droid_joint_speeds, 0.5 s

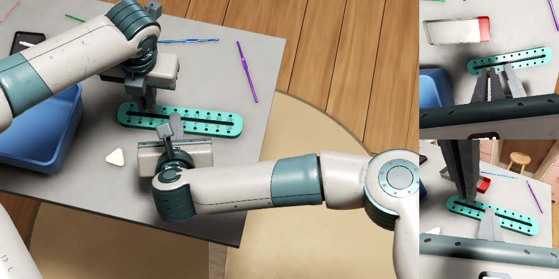R joints 84 -15 -103 85 -146 81 -81, 617 275 33, 77 17 -62, 21 -98 0, 0. L joints 111 44 -122 91 106 -74 40, 625 328 73, 0 0 -100, 0 -100 0, 7. Torso joints 566. Camera 122 130 1135, 39 6 -92, 15 -99 0

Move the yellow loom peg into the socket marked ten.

[0.00, 0.00, 0.00, 0.00, 0.00, 0.00, 0.00, 1.00, -0.03, -0.34, 0.04, -0.01, 0.07, 0.07, 0.30, 1.00, -0.001]
